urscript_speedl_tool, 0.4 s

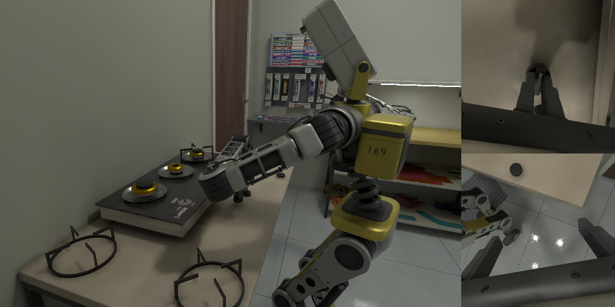R 475 282 1283, -45 88 -11, -23 0 97, 110. L 38 468 892, -1 100 0, -75 -1 67, 11. Base. Camera 517, 1 32 95, 100 -2 0

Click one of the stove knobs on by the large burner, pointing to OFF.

speedl(in_tool([0.000, 0.000, 0.000, 0.00, 0.00, 0.00]), a=5) # right
rq_move(0) # right
speedl(in_tool([0.074, 0.077, -0.167, 0.01, -0.01, 0.64]), a=5) # left
rq_move(255) # left
set_base([0.000, 0.000, 0.000])
